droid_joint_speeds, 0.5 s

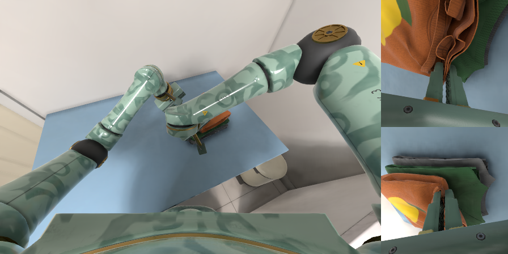R joints 106 3 -116 111 -148 106 43, 444 -31 80, 46 -25 -85, -46 75 -47, 4. L joints 51 14 -39 94 84 -110 -67, 549 39 76, 20 -43 -88, -47 75 -47, 7. Torso joints 285. Base. Head 0 56. Camera 159 0 507, 56 0 -83, 0 -100 0

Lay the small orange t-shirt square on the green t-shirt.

[0.03, -0.04, -0.04, -0.01, 0.05, -0.06, 0.06, 1.00, -0.02, 0.01, 0.00, 0.01, -0.01, 0.02, -0.02, 0.95, -0.003, 0.000, 0.000, 0.000, 0.00, 0.00]
